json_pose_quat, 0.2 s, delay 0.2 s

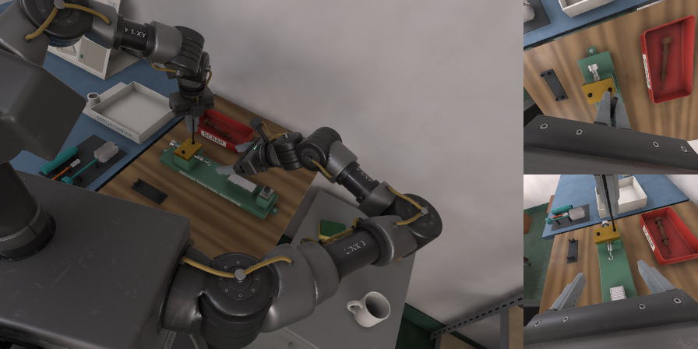R 506 -149 127, 21 74 -64, 96 -28 0, 93. L 574 -11 139, 0 1 -100, 70 -72 0, 5. Base. Camera -79 -260 790, 64 2 -76, 21 -96 16
{"right": {"position": [0.506, -0.149, 0.127], "rotation": [0.254, -0.725, -0.545, -0.336], "gripper": 0.093}, "left": {"position": [0.574, -0.011, 0.139], "rotation": [0.002, -0.927, -0.376, -0.003], "gripper": 0.005}, "base": [0.000, 0.000, 0.000]}

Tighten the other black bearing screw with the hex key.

{"left": {"position": [0.576, -0.013, 0.144], "rotation": [0.003, -0.971, -0.241, -0.004], "gripper": 0.000}}
